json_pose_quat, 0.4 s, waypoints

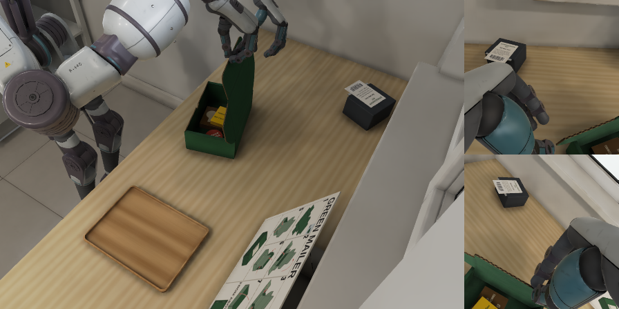R 628 50 308, -15 -2 -99, 98 15 -15, 0, tips 21 48 153, 30 64 154, 5 63 154. L 642 262 184, -10 -55 -83, -99 -5 15, 24, tips 22 -36 153, 29 -80 155, 6 -81 154. Base. Camera 945 -738 928, -23 59 -78, 92 39 2
{"right": {"position": [0.628, 0.050, 0.308], "rotation": [0.048, -0.650, -0.756, 0.058], "gripper": 0.000, "thumb": [0.021, 0.048, 0.153], "index": [0.030, 0.064, 0.154], "middle": [0.005, 0.063, 0.154]}, "left": {"position": [0.642, 0.262, 0.184], "rotation": [0.246, 0.709, -0.642, 0.155], "gripper": 0.024, "thumb": [0.022, -0.036, 0.153], "index": [0.029, -0.080, 0.155], "middle": [0.006, -0.081, 0.154]}, "base": [0.000, 0.000, 0.000]}

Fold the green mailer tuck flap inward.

{"right": {"position": [0.593, 0.043, 0.260], "rotation": [-0.071, -0.648, -0.754, -0.081], "thumb": [0.022, 0.054, 0.152], "index": [0.030, 0.062, 0.153], "middle": [0.006, 0.062, 0.154]}, "left": {"position": [0.643, 0.263, 0.185], "gripper": 0.025, "thumb": [0.022, -0.035, 0.153], "middle": [0.006, -0.080, 0.154]}}
